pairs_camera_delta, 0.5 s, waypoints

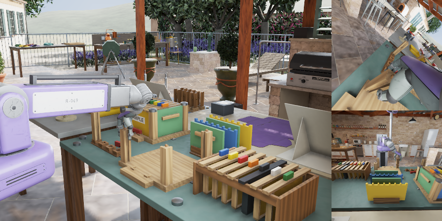R -178 108 1460, 1 97 26, -66 -19 73, 51, tips 15 15 123, 21 80 123, 4 80 123, -12 81 120, -28 82 106. Base. Camera 1398, 0 -97 -25

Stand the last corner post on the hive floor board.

position x=-29 y=-71 z=+26 grip=+1 thumb thumb_x=+0 thumb_y=-1 thumb_z=+0 index index_x=+0 index_y=+0 index_z=+0 middle middle_x=+0 middle_y=+0 middle_z=+0 ring ring_x=+0 ring_y=+0 ring_z=+0 little little_x=+0 little_y=-1 little_z=+0
